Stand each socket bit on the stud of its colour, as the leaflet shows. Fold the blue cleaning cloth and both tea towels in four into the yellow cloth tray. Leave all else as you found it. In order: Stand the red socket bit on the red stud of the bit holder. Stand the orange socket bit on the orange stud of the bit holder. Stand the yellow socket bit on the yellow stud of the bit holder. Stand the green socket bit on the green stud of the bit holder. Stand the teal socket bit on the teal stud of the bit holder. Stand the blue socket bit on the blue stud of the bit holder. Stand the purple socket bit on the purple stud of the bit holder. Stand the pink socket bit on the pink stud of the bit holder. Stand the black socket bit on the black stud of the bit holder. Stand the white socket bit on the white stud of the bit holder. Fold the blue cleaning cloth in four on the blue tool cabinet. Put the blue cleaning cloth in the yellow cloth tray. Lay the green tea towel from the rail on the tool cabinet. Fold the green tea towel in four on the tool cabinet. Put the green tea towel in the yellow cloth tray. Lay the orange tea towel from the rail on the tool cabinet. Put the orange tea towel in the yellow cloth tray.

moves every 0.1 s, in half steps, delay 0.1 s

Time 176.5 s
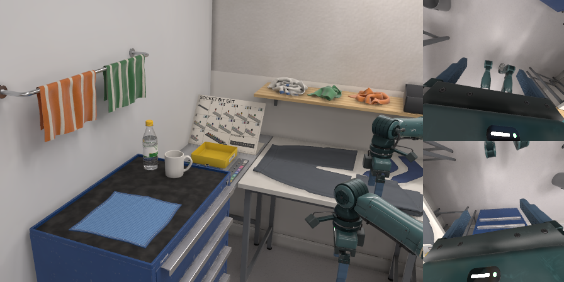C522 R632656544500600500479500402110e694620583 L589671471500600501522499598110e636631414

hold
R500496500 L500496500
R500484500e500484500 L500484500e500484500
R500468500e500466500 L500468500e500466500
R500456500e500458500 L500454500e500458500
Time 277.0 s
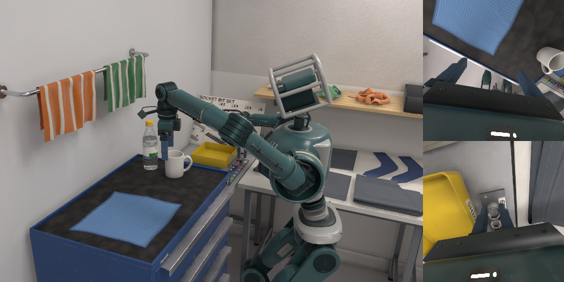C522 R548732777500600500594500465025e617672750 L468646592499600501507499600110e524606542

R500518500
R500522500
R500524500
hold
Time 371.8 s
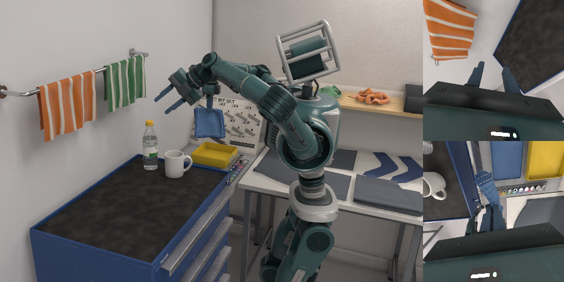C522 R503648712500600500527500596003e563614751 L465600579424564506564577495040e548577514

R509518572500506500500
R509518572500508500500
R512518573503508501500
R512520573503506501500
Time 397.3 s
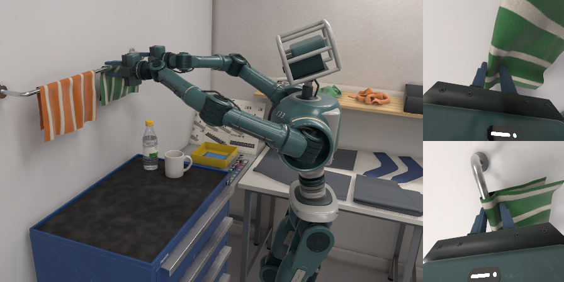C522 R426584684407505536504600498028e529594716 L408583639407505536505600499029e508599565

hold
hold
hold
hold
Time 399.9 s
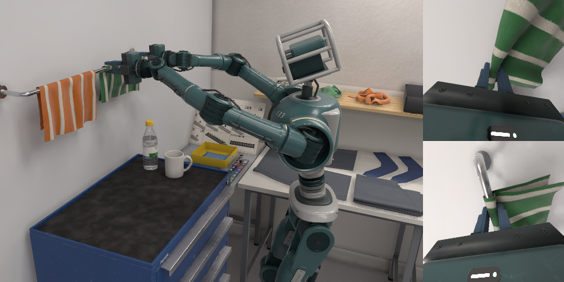C522 R425583684407505536504600498019e529594716 L408581639407505536505600498017e509598566

R508498498500500500497 L507500496
R507498496 L507502496
R509498495 L510502497
R511498494 L510502497
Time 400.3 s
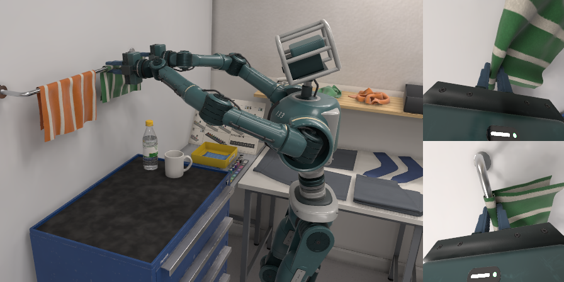C522 R426583683407505536505600498016e530594716 L409581639407505536505600498016e509598564

R511500494 L510502497e504492491
R509500495 L507502496
R507500496 L507502496
R507500496 L508502498
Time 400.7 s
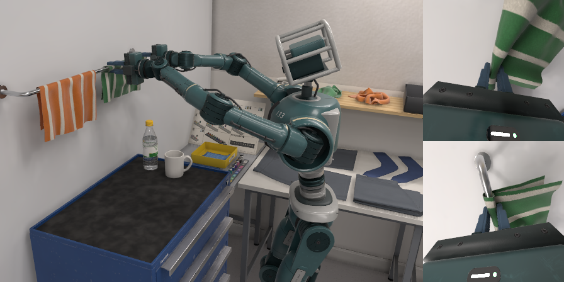C522 R428582683407505536505600498016e530594716 L411581638407505536505600498016e509597562

R507500496
R507500496 L506502499
R507500496 L508502498
R507500496 L508502498
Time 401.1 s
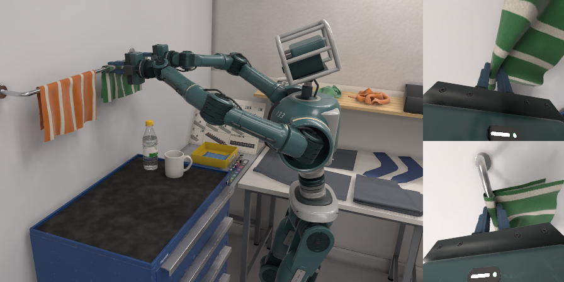C522 R429582682407505536505600498016e530593717 L411581638407505536505600498016e509596562

L507502496
R505500497 L505502497
R505500497500502500497 L505502497
L504502498500500500497
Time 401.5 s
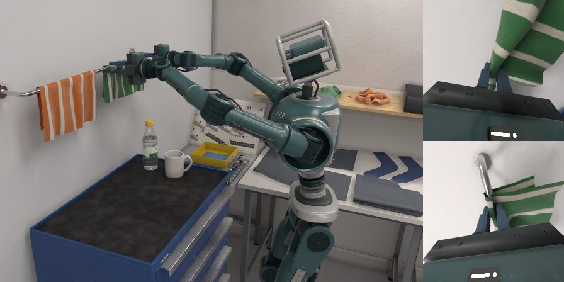C522 R430582682407505536505600498014e530593717 L413581637407505536505600498016e509596560

R502502499500500500497 L502502499
R504502498 L502502499499500498497
R504500500500500500497 L504502500
R502500499 L502502499500500500497
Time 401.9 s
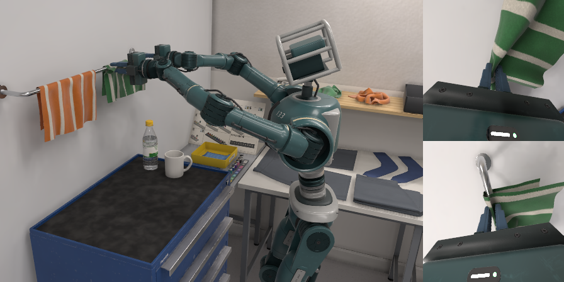C522 R431582681407505536504600498011e531593717 L414581637407505536505600498010e510596559

R504500498500500500497 L504500498
R505502497 L503502496500500500497
R506504499 L505502497
R506502499 L505506497
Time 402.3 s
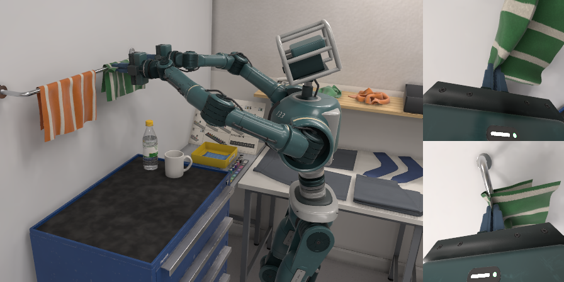C522 R432582681407505536504600498002e531593717 L415580636407505536504600498003e510596558

R504502498 L504504498
R504500498499500498507
L502498499500500500507
L500498500
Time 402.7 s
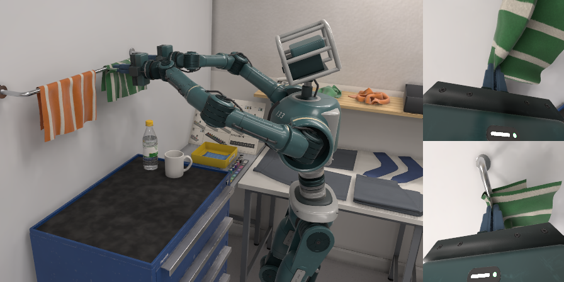C522 R434582681407505537505600498002e531593718 L416581636407505536505600498002e510596556

hold
hold
hold
hold
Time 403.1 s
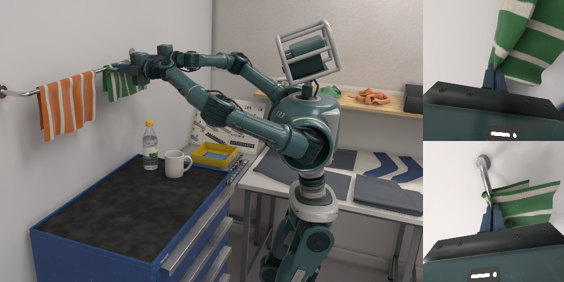C522 R434582681407506537505600497002e531593718 L416581636407505536505600498003e510596556

hold
hold
hold
hold
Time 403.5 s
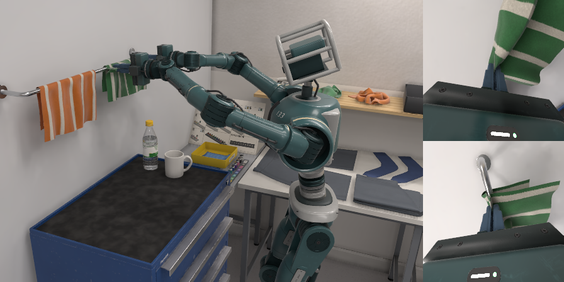C522 R434582681407506537505600497002e531593718 L416581636407505536505600498003e510596556

hold
hold
hold
R502500499500500500490 L502500499500500500490
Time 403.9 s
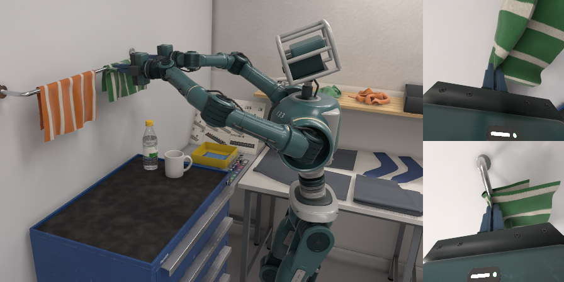C522 R434582681407506536505600497002e531593718 L416581636407505536505600498003e510596556

R509500495499500498500 L509500495499500498500
R517498493500498496500e508486502 L519498492497500495500
R528494489497498490500 L528494489496500488500
R538494486494500485500 L538494486494500485500
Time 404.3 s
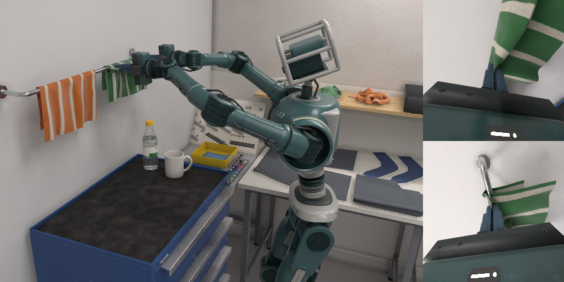C522 R436582679407508536508600497002e532592718 L419581635407508536508600497002e510595554

R540498485494500480500 L542494484492500481500
R541498483493500479500 L539496484491500480500
R541498483493500479500 L539496484492500477500e520470487
R542496484493500479500 L542496484492500477500
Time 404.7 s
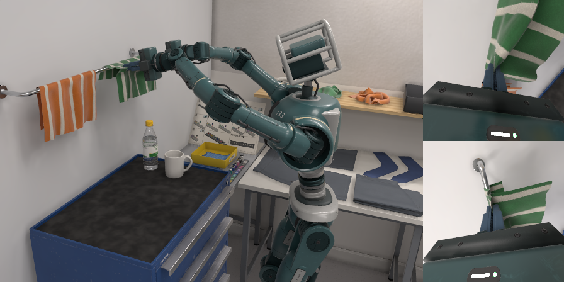C522 R445581676409523535522597492002e534588718 L428580631409523535522597491002e514590550

R542496484490500478500 L543496484490500478500
R542496484490500478500 L541498483490500478500
R540500485492502477500 L539500484490500478500
R537502485492500477500 L539500484493500479500
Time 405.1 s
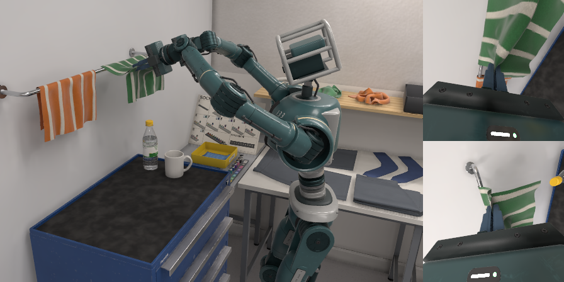C522 R455581672414540533537592486002e536585716 L437579627415541533538591485002e517585548

R532508483492498477500e506486490 L536508483492498477500
R528514485492496477500 L533514482491496475500
R524522485493494474500 L531520481491494475500
R519526485493494474500 L528526480491492475500
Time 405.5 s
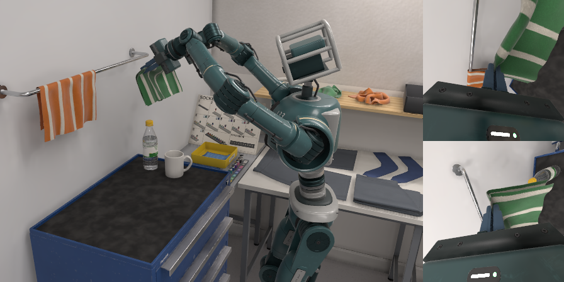C522 R462583669422556528553583482002e537582714 L445581623423557529553582481002e520582547

R514530483493494474500 L526530481492492472500
R514530483490494473500 L528530480492492472500
R517530484490494473500 L528528480491492475500
R517528484493492474500 L528528480491494475500
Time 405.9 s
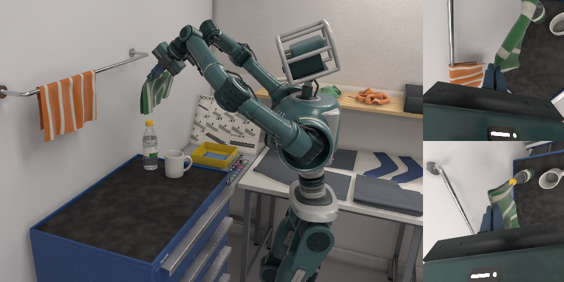C522 R465589665434573520570569480002e535583712 L451588619434572521570569480002e520581548

R517530484493492474500e497498495 L528530480492494472500
R517532484493494474500e504492495 L525532480492492472500
R515532485494494476500e503492494 L525534482491492475500
R511534487494494476500e502496495 L524536485494492476500
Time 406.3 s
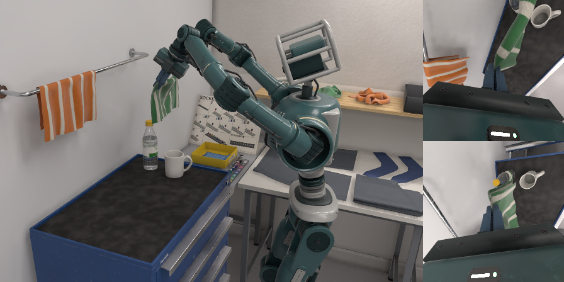C522 R469596662449585513583553480002e534583711 L457595615449585513583552480002e520581549

R510538490495494478500e495502496 L520538487497494477500
R509540491497494477500e494504497 L520542487497494477500
R508542489497492477500e494502494 L518542488495494478500
R508542489497492477500e492508493 L518542488495492478500
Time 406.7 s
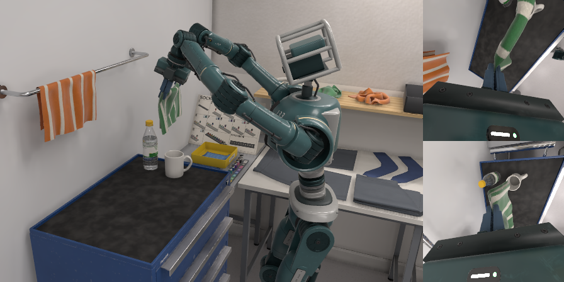C522 R471605659464593508591537483002e533583710 L462603612464593508591537483002e518583549

R507542492498494479500 L518542488497492477500
R506542490498494479500 L518542488498494479500
R508542489497494477500e486512491 L518542488498494479500
R509542491497494477500e493504490 L520542487497494477500
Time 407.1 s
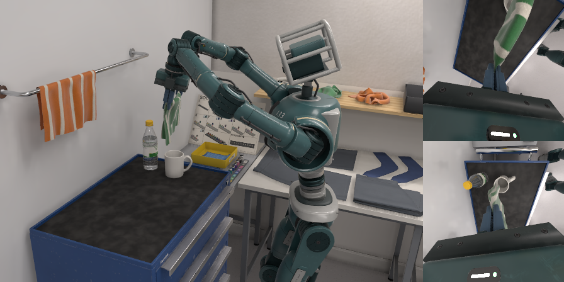C522 R472614657480598504597521488002e530585708 L466613609480598504597521487002e516586549

R507540492496494480500 L518540488497494477500
R509538491496494480500 L519540490497494477500e497506499
R507532492497494481500 L516532491498494483500e502496499
R504522495498496488500 L510520493498496488500e502498499
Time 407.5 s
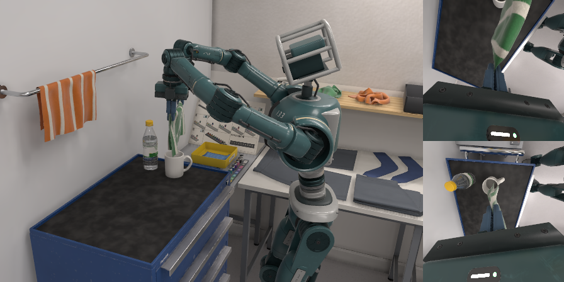C522 R474623655496600501600504492002e528588706 L470622607496600501600504491002e515589549

R503512496499498494500 L505510497
L503504501
hold
hold
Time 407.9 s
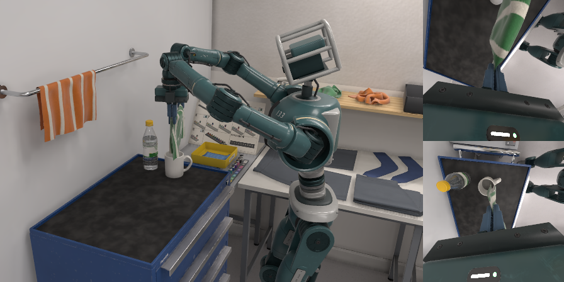C522 R475625654500600500600500493002e526590705 L471624606500600500600500492002e515589548

hold
hold
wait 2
B500501499
B501504498
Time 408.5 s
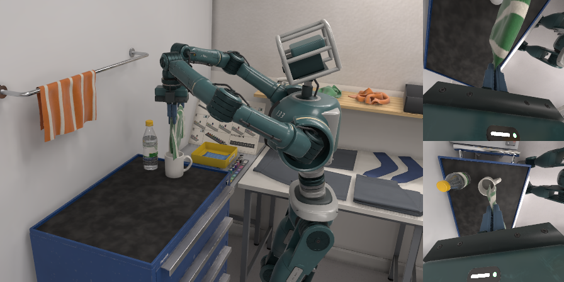C522 R475625654500600500600500493002e526590705 L471624606500600500600500492002e515589548

B501508497
B501511496
B502514494
B503517492
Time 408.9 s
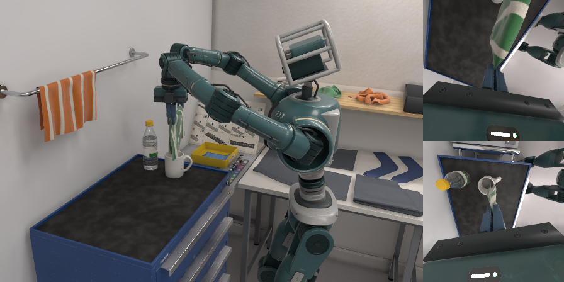C522 R474625653500600500600500492002e526590703 L471624604500600500600500491002e513589546

B503520491
L499500498 B503523490
B504526489
B504528488
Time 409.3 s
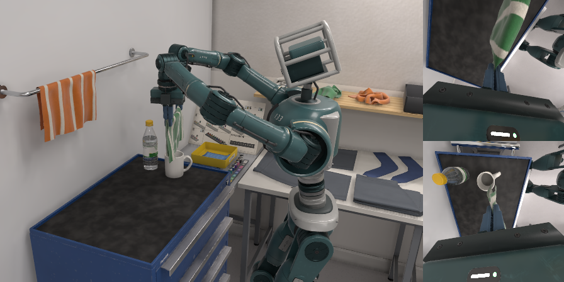C522 R473625647500600500599500489002e527590696 L468624599500600500599500489002e509589540

B504530487
B505532486
B505534485
B505535484
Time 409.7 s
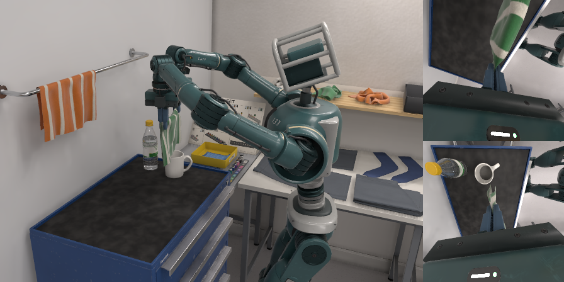C522 R471625639500600500599500486002e527590686 L465624592500600500599500485002e503589530

B505536484
B506537484
B506538483
B506538483
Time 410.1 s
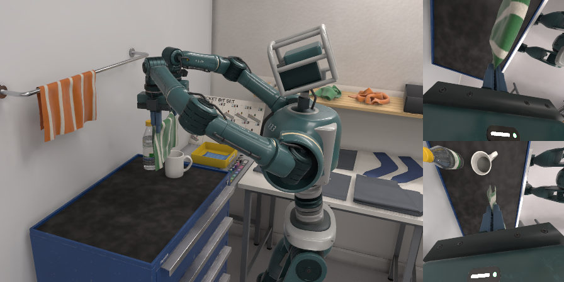C522 R469625630500600500598500481002e526590674 L460623582500600500598500480002e495589519

B506538483
B505538483
B505538484
B505537484
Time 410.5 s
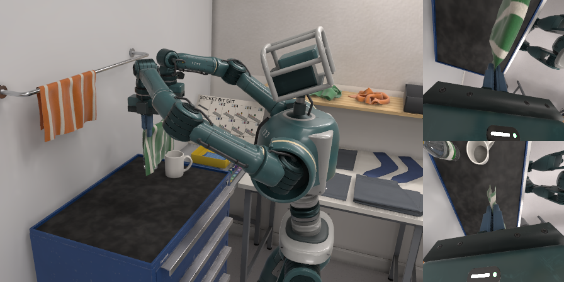C522 R465625620500600500597500476002e525590661 L454624573500600500597500475002e486589508

B506535485
B505534485
B505532486
B504530486
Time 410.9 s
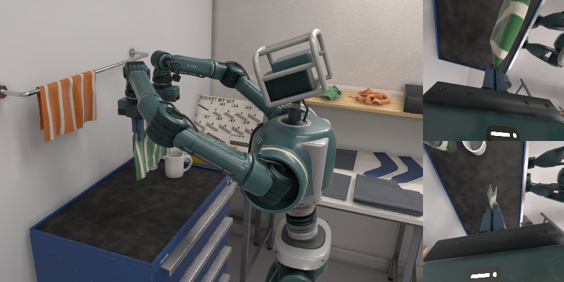C522 R462625610500600500596500471002e523590648 L448624564500600500595500470002e477589498

B504528487
B504526489
B504524490
B503521491
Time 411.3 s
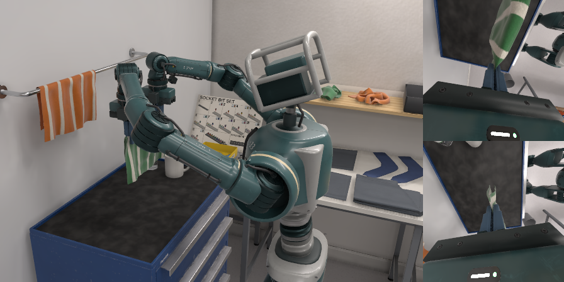C522 R459625603500600500594500467002e522590639 L443624558500600500594500466002e469589490

B502518492
B502514494
B502511495
B501508496
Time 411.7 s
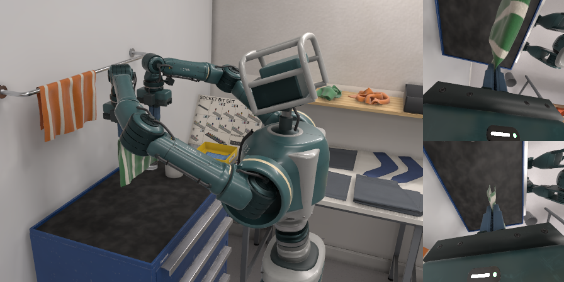C522 R457625598500600500594500465002e520590633 L440624553500600500593500464002e465589486

B500505498
hold
hold
hold
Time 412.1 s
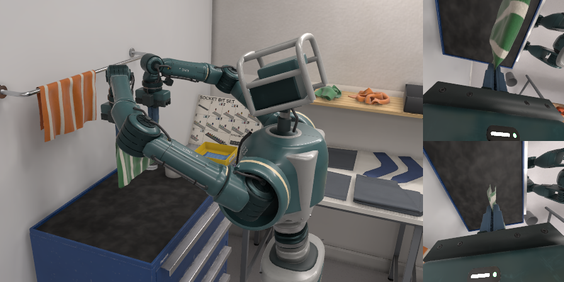C522 R456625597500600500593500464002e520590631 L439624552500600500593500463002e463589484

hold
R500500500
hold
hold
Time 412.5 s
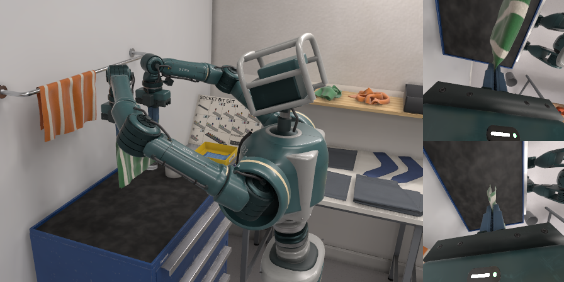C522 R456625597500600500593500464002e520590631 L439624552500600500593500463002e463589484

hold
R495506503 L495506503
R490514503 L490514503
R482522505 L483524507
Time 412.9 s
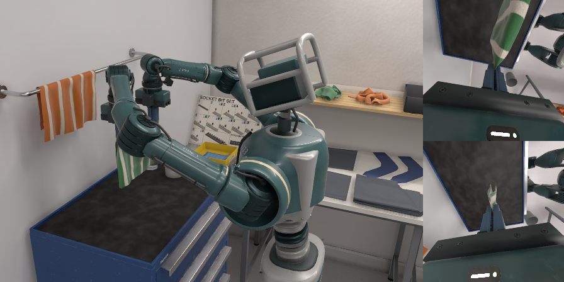C522 R455626598500600500593500464002e520590631 L438624552500600500593500463002e463589484

R479528507 L480528509
R478530510 L478530510
R478530510 L477530508
R477530508 L478530510
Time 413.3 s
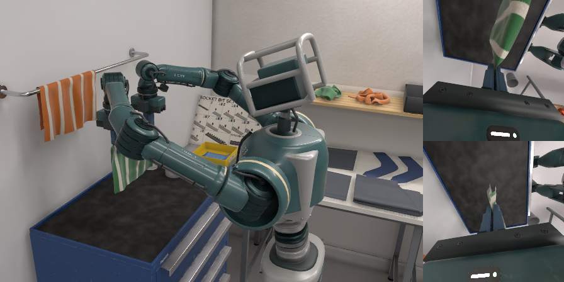C522 R451632599500600500593500464002e517593630 L433631554500600500593500463002e462592487

R477530508 L480530509
R480530509500502500500 L478530510
R478528510 L477532508
R478530510 L478530510
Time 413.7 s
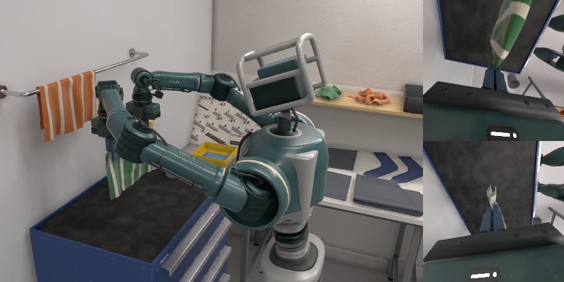C522 R446639601500600500593500464002e514597629 L428637556500600500593500463002e460596489

R477530508 L478530510
R477530508 L478530510
R479530507 L479530507
R478528510 L480530509
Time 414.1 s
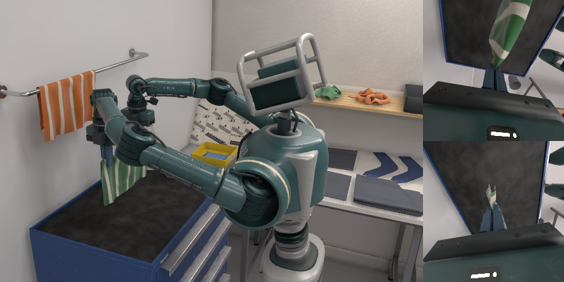C522 R441645603500600500593500464002e511600627 L423644558500600500593500464002e459600493

R478530510 L478532510
R479530507 L478532510
R479530507 L480530509
R481530508 L480530506
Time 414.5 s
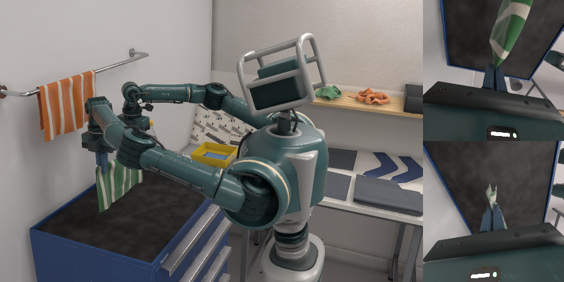C522 R436652605500600500593500464002e508604625 L418651560500600500593500464002e459604497

R485532506 L485532506501502502500
R490534503 L491536505
R496536502 L496534502
R504534500 L504534498
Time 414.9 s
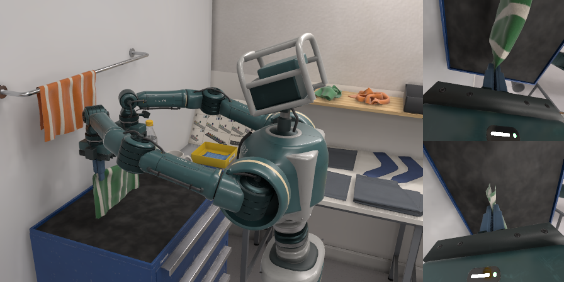C522 R433659606500600500593500464002e506608623 L416658562500600500593500463002e458608499

R510530497 L511532494
R519528492500502500500 L519528492
R524524489 L524524489
R528520489 L528520489
